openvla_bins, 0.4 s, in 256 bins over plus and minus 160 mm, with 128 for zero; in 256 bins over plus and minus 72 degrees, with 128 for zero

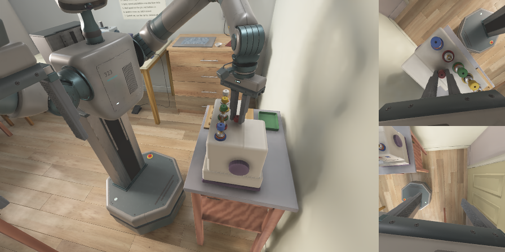R -233 56 297, 7 75 66, -44 62 -66, 128. L 168 -28 652, 6 75 66, -69 -44 57, 24. Base. Camera 693, -7 -75 -66

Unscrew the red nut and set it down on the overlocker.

128 128 128 128 128 128 255 128 131 130 128 128 128 38 128 128 128
